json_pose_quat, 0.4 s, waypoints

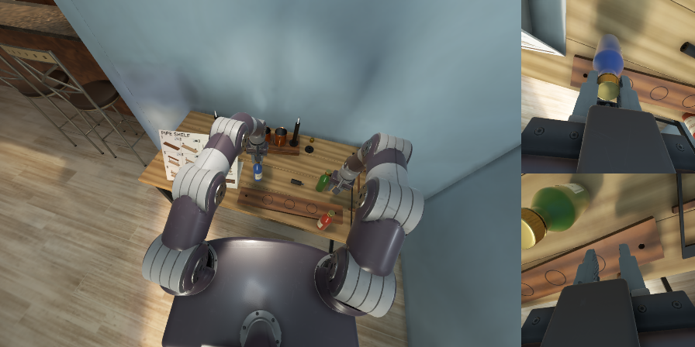R 487 -312 139, 4 3 -100, -36 -93 -5, 29. L 575 75 211, 1 1 -100, -3 -100 -1, 27. Base. Camera 15 5 970, 54 5 -84, 9 -100 0
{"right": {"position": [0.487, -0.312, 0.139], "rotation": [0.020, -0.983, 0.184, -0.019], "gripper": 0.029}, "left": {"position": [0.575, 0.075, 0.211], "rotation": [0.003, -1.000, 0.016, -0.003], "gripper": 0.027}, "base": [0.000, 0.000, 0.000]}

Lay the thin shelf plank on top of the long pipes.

{"right": {"position": [0.450, -0.357, 0.111], "rotation": [0.011, -0.874, 0.486, -0.008], "gripper": 0.033}, "left": {"position": [0.575, 0.075, 0.212], "gripper": 0.015}}
